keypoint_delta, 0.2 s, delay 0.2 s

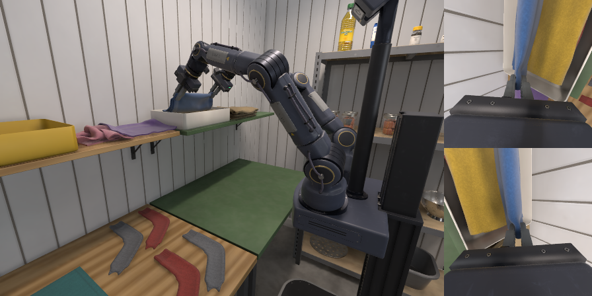R -56 28 1156, -58 72 38, -60 -69 41, 11. L -195 29 951, -57 72 39, 60 69 -41, 10. Base. Camera 585, 0 27 96, 100 -1 0

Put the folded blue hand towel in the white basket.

R506513496524517484525530483 L506512495523516486525529485 B500500500
